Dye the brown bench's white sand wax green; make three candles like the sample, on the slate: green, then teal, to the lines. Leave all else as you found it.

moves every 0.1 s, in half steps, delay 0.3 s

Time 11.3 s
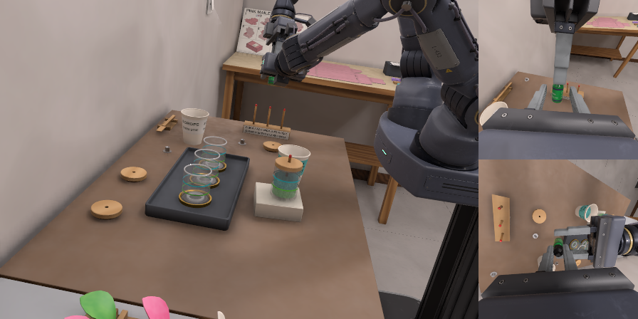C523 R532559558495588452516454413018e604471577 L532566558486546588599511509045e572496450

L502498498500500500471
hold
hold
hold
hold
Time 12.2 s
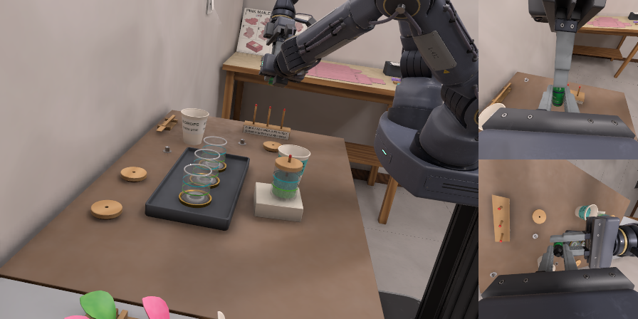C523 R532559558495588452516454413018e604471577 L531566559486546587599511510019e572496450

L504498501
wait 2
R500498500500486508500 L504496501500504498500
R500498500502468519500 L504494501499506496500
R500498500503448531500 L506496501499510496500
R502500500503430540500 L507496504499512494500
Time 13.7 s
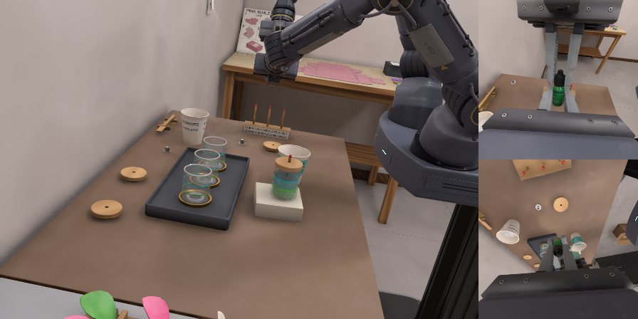C523 R532559558495588452599498485018e605471587 L532566559507547588600501491019e570495457

R502500500504406552500 L506498501500516492500
R502500498506404553500 L504498501500514492500
R502500498507406551500 L504498501500514492500
R502500498504402552500 L504496501500516492500
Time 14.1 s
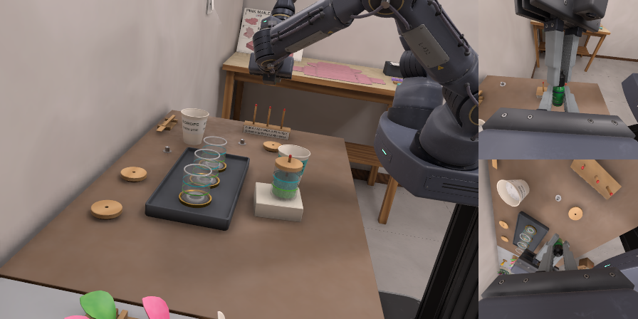C523 R532559558495588452579533552018e605472592 L533566559520547586598495480019e568496460

R502500500504402552500 L504498501500516492500
R502500500504404552500 L504496501498514491500
R502500498506404553500 L504498499498514491500
R502500498506404553500 L506496499500516492500
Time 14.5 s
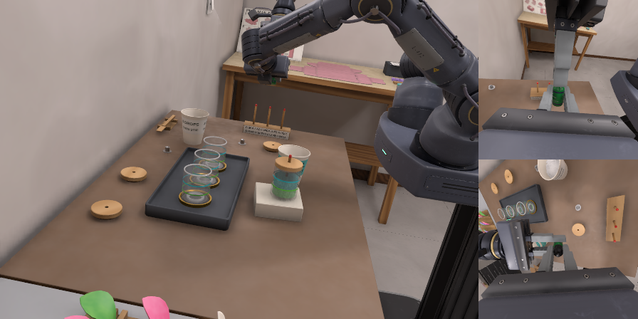C523 R532559558495588452513548587018e605473597 L533566559533546583594489469019e565500463

R502502498504404552500 L506498499500516492500
R502502500505406550500 L504498501500514492500
R502500500507406551500 L504496501500514492500
R502500500506404553500 L504496499500516492500
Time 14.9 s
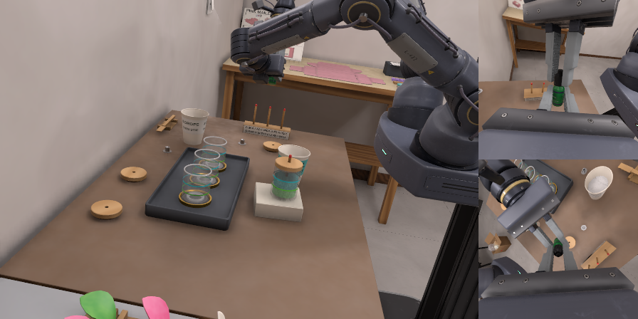C523 R532559558495588452430531565018e604475604 L534566559546544577589482457019e561505468

R502500498504402552500 L506496499500516492500
R502502500504404552500 L506498499498516491500
R502502500504406552500 L504496499498516491500
R502500498504406552500e494512517 L506496499500516492500
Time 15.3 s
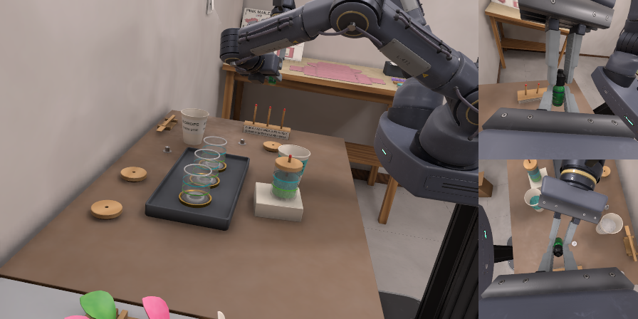C523 R532558558495588453401500511018e604476608 L534565558556542572583478449019e559508471

R502500498506414546500 L506496499500514492500
R502500498504422544500 L505498497499512494500
R500502500503438533500 L504498499499510496500
R502500500503456523500 L504498501499506496500
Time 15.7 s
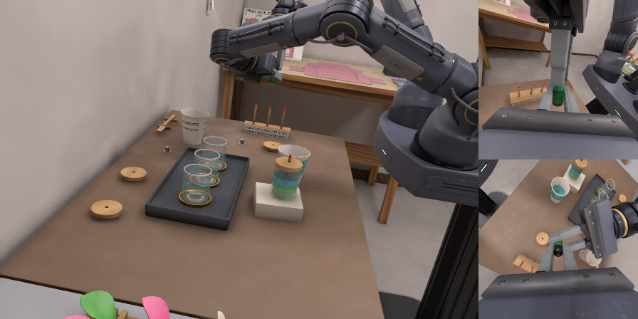C523 R532558558495588452422467447018e604479613 L535565558566539565575472440019e556513477

R502492502501476513500
R503486505 L504498499
R503488505500500502500
hold
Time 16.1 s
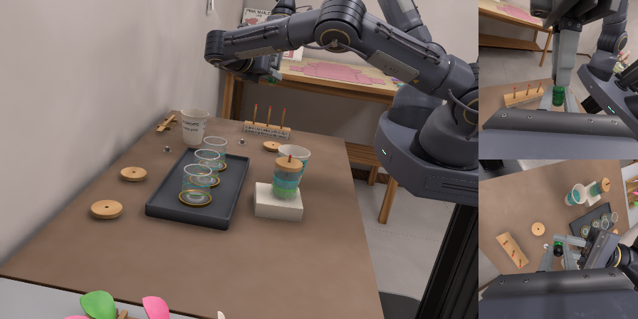C523 R532558559495588452459455421018e603481616 L535565558571536560570469436019e554518481

hold
hold
hold
R502498498
R503498497
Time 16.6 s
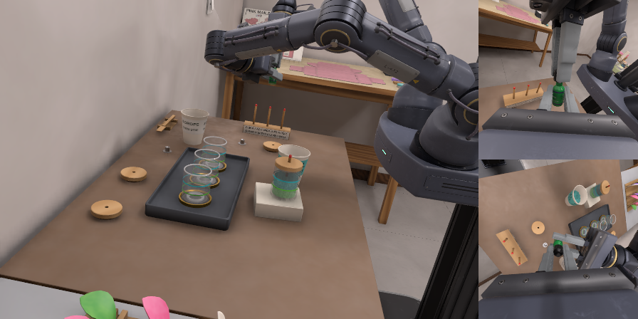C523 R532557559494588452459454421018e604480616 L535565558571537560570469436019e554517480

hold
L503498497
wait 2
R502492502
R500484508 L500500500
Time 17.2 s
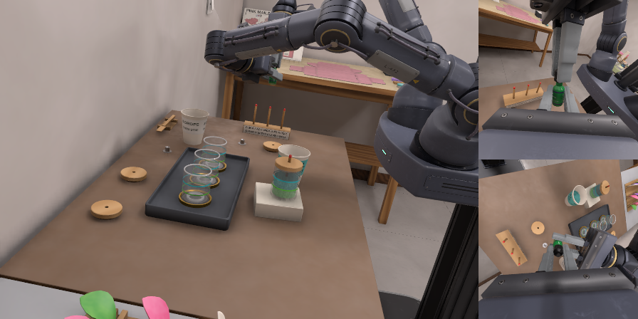C523 R532557559494588452459454421018e604480616 L535565558571537560570469436019e554517480

R496478516504498501500 L494504501503492495500
R489480520508496502500 L484508500505478489500
R467504519518490502500 L467516499505458477500e496514462
R445534516528486502500 L451524497503442468500
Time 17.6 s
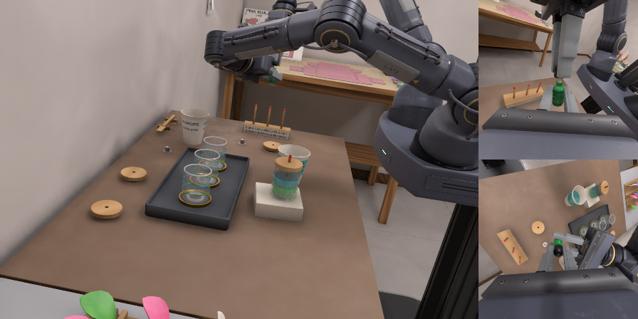C523 R532555560494588452459455421018e605480616 L535565558571536561571469436019e554517480

R425560514538480503500 L437534496501432461500
R417572514542478503500 L432538493496426456500
R417574514542476503500 L430540490490426453500
R423568513538478503500 L430542490485428449500
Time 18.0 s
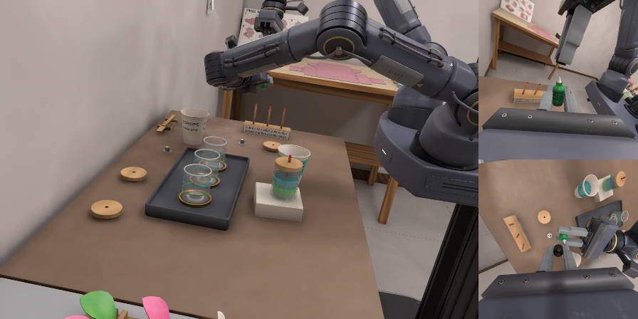C523 R523558564497594466467467412018e599483613 L526570558552523582581456461019e554520473

R441552509531484501500 L431546488479432446500
R462534506520490501500 L437544488477438448500
R483516504510494500500 L451536489481452457500
L469522493486470472500
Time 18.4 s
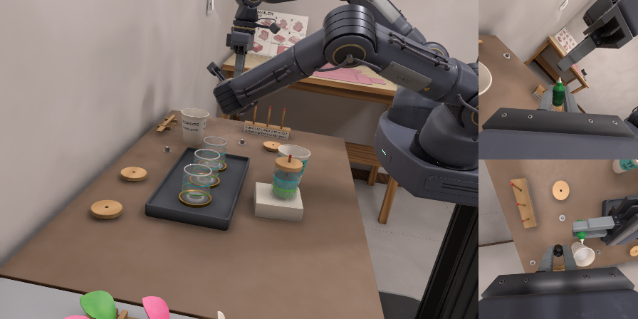C523 R505574567500600496483496402018e577498597 L509580556507521598564424512019e556520461

L486510497493486486500
hold
hold
hold
